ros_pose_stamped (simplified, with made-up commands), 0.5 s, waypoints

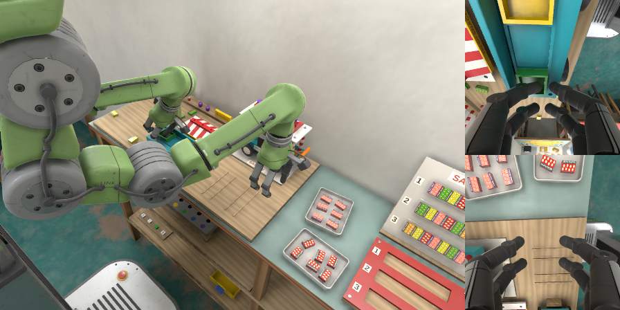R 463 -322 123, 0 0 -100, -100 -1 0, 50, tips 19 -33 147, 18 33 147, -18 33 147, -18 -33 147. L 411 80 102, -1 46 -89, -100 -3 0, 9, tips 18 17 146, 18 -9 144, -18 -12 146, -18 12 146. Base. Camera -24 -585 732, 56 46 -69, 66 -75 4
right_pose: {position: {x: 0.4626, y: -0.3220, z: 0.1233}, orientation: {x: -0.709, y: 0.705, z: 0.000, w: 0.002}}
right_gripper: {position: 0.0500}
right_thumb: {thumb_x: 0.0188, thumb_y: -0.0333, thumb_z: 0.1470}
right_index: {index_x: 0.0184, index_y: 0.0326, index_z: 0.1466}
right_middle: {middle_x: -0.0184, middle_y: 0.0329, middle_z: 0.1470}
right_ring: {ring_x: -0.0184, ring_y: -0.0325, ring_z: 0.1468}
left_pose: {position: {x: 0.4110, y: 0.0804, z: 0.1017}, orientation: {x: -0.696, y: 0.677, z: 0.169, w: 0.168}}
left_gripper: {position: 0.0095}
left_thumb: {thumb_x: 0.0184, thumb_y: 0.0166, thumb_z: 0.1460}
left_index: {index_x: 0.0184, index_y: -0.0089, index_z: 0.1444}
left_middle: {middle_x: -0.0184, middle_y: -0.0115, middle_z: 0.1464}
left_ring: {ring_x: -0.0184, ring_y: 0.0116, ring_z: 0.1462}
base: {forward: 0.0000, left: 0.0000, turn_left: 0.000}

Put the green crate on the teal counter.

right_pose: {position: {x: 0.4626, y: -0.3221, z: 0.1232}, orientation: {x: -0.709, y: 0.705, z: 0.000, w: 0.002}}
right_gripper: {position: 0.0501}
right_index: {index_x: 0.0184, index_y: 0.0327, index_z: 0.1465}
right_middle: {middle_x: -0.0184, middle_y: 0.0330, middle_z: 0.1469}
right_ring: {ring_x: -0.0184, ring_y: -0.0326, ring_z: 0.1468}
left_pose: {position: {x: 0.4112, y: 0.0803, z: 0.1016}, orientation: {x: -0.696, y: 0.677, z: 0.169, w: 0.169}}
left_gripper: {position: 0.0223}
left_thumb: {thumb_x: 0.0184, thumb_y: 0.0163, thumb_z: 0.1469}
left_index: {index_x: 0.0184, index_y: -0.0222, index_z: 0.1484}
left_middle: {middle_x: -0.0184, middle_y: -0.0157, middle_z: 0.1463}
left_ring: {ring_x: -0.0184, ring_y: 0.0155, ring_z: 0.1465}
